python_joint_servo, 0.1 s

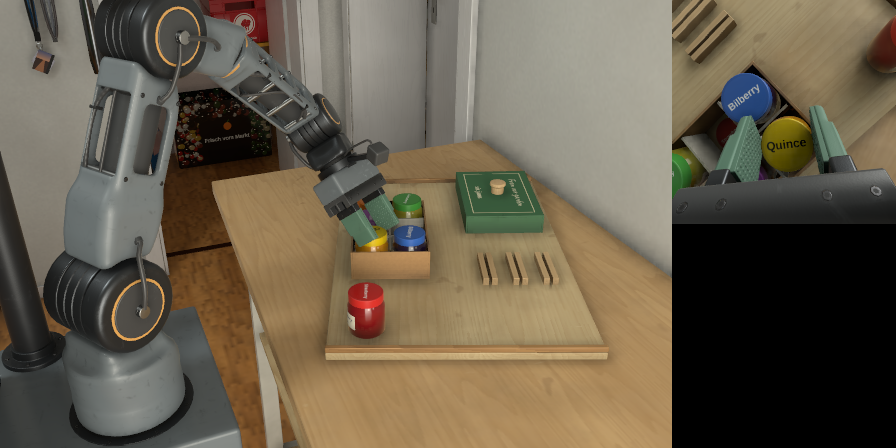R joints -33 17 114 134 -59 119, 459 119 88, 33 -52 -79, -85 -53 0, 47. Torso joints 398. Camera 77 -798 613, 29 84 -46, 94 -35 -4
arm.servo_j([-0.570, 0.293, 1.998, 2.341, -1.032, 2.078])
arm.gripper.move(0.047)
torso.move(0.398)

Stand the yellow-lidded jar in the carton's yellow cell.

arm.servo_j([-0.569, 0.293, 1.999, 2.342, -1.030, 2.076])
arm.gripper.move(0.062)
